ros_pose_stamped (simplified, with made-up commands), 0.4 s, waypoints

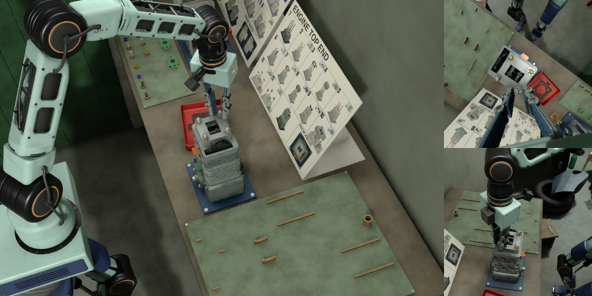R 497 174 255, 0 0 -100, -77 64 0, 21. Base. Camera 258 -830 1469, 14 58 -80, 95 -31 -7
pose: {position: {x: 0.4970, y: 0.1737, z: 0.2550}, orientation: {x: -0.424, y: 0.906, z: -0.001, w: 0.001}}
gripper: {position: 0.0212}
base: {forward: 0.0000, left: 0.0000, turn_left: 0.000}

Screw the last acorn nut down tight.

pose: {position: {x: 0.4971, y: 0.1738, z: 0.2549}, orientation: {x: -0.611, y: 0.792, z: -0.001, w: 0.001}}
base: {forward: 0.0001, left: 0.0000, turn_left: 0.000}
